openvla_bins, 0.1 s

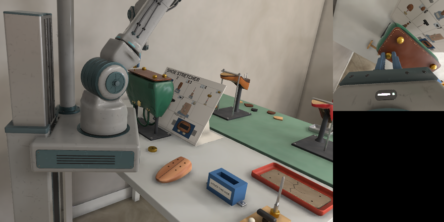R -149 -220 1386, -8 94 33, 98 13 -13, 18. Base. Camera 555, 9 -94 -32

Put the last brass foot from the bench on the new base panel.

128 128 128 128 128 128 0 128 128 128
